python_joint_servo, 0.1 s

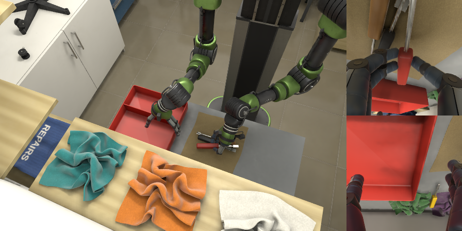R joints 0 -7 122 -38 -93 -102, 461 -289 126, 24 2 -97, -13 99 -1, 126, tips 0 -75 146, 12 74 147, -12 74 147. L joints -40 -6 109 -27 -68 -111, 434 -47 66, 11 -32 -94, 94 33 0, 16, tips 0 18 144, 12 -15 146, -12 -16 146. Torso joints 671. Base. Camera 891 22 1183, -42 -24 -88, -37 93 -8
right.servo_j([0.006, -0.129, 2.124, -0.671, -1.626, -1.786])
right.gripper.move(0.126)
right.move_thumb(0.000, -0.075, 0.146)
right.move_index(0.012, 0.074, 0.147)
right.move_middle(-0.012, 0.074, 0.147)
left.servo_j([-0.699, -0.105, 1.903, -0.472, -1.185, -1.939])
left.gripper.move(0.016)
left.move_thumb(0.000, 0.018, 0.144)
left.move_index(0.012, -0.015, 0.146)
left.move_middle(-0.012, -0.016, 0.146)
torso.move(0.671)
base.move(0.000, 0.000, 0.000)

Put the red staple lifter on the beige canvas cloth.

left.servo_j([-0.692, -0.135, 1.931, -0.364, -1.115, -2.107])
left.gripper.move(0.001)
left.move_thumb(0.000, -0.001, 0.136)
left.move_index(0.012, 0.001, 0.140)
left.move_middle(-0.012, -0.001, 0.140)
